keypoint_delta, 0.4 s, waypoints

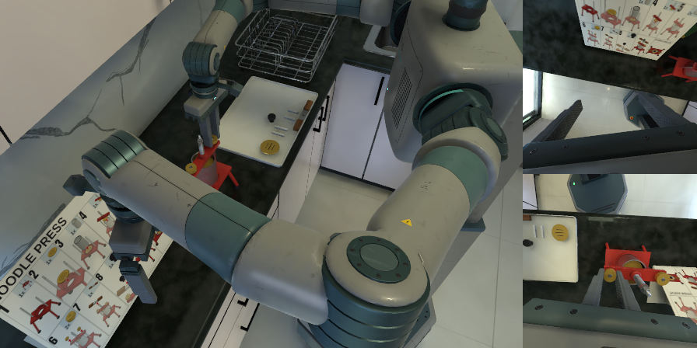R -136 821 806, 0 100 0, -48 0 -88, 26. L -183 661 348, 0 100 0, 6 0 100, 128. Camera 1891, 0 77 64, 100 0 0

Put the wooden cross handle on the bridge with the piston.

R500500500489500476512500522 L500500499
